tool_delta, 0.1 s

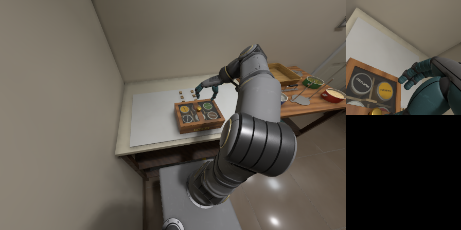R 150 363 399, 0 100 2, -96 0 29, 49, tips 12 8 104, 20 70 105, 5 71 105. Base. Camera 586, 0 78 63, 100 0 0

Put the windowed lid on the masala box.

R501500498500500500501t500499500i500500500m500500500 B500500500
